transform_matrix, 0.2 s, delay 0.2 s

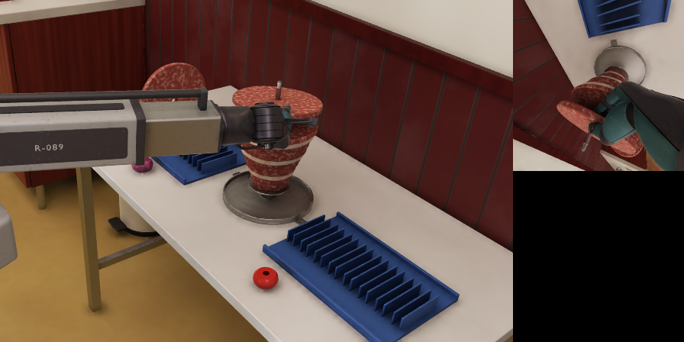R 717 -328 285, 93 33 16, 15 6 -99, 9, tips 15 34 123, 22 58 122, 6 58 122, -13 58 119, -27 64 107. Base. Camera -418 -869 886, 76 40 -52, 51 -86 7
matrix: 0.331 0.147 0.932 0.717 -0.944 0.058 0.326 -0.328 -0.007 -0.987 0.158 0.285; gripper: 0.009; thumb: 0.015 0.034 0.123; index: 0.022 0.058 0.122; middle: 0.006 0.058 0.122; ring: -0.013 0.058 0.119; little: -0.027 0.064 0.107
base: 0.000 0.000 0.000

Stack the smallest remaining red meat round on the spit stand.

matrix: 0.331 0.122 0.936 0.716 -0.944 0.053 0.327 -0.328 -0.010 -0.991 0.132 0.284; gripper: 0.000; thumb: 0.019 0.067 0.105; index: 0.021 0.046 0.118; middle: 0.005 0.046 0.117; ring: -0.012 0.054 0.118; little: -0.028 0.063 0.107
